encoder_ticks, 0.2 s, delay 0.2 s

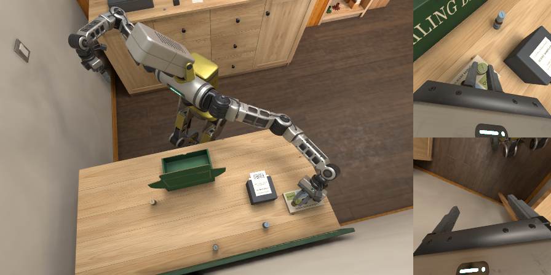R joints 31 113 -5 117 -59 104 -156, 269 -400 265, 0 0 -100, 0 100 0, 110. L joints 114 122 -94 52 107 -86 -77, 127 750 80, 62 -6 -78, -11 -99 0, 21. Torso joints 381. Base. Camera 499 559 1132, -31 -30 -90, -64 77 -4
2396,3336,1996,3381,1380,3230,271,110,3348,3436,979,2635,3264,1072,1174,21,381,0,0,2048

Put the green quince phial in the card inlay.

2396,3336,1996,3381,1380,3230,271,110,3347,3434,976,2631,3262,1072,1176,13,381,0,0,2048
